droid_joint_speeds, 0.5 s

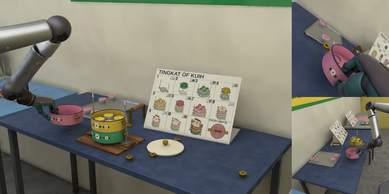R joints 20 84 36 122 16 -82 -35, 469 89 87, 30 -5 -95, 94 -15 30, 0, tips 16 38 124, 21 54 126, 4 52 124, -13 51 122, -28 60 110. Torso joints 835. Base. Camera -484 -1198 659, 76 58 -30, 61 -80 -1

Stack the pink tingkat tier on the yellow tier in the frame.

[0.05, -0.24, 0.14, 0.18, 0.17, 0.03, -0.06, 1.00, -0.002, 0.000, 0.000, 0.000, 0.000, 0.000, 0.000, 0.000, 0.000, 0.000, 0.000, 0.000, 0.000, -0.003, -0.001, 0.001, 0.000, 0.000, 0.000]
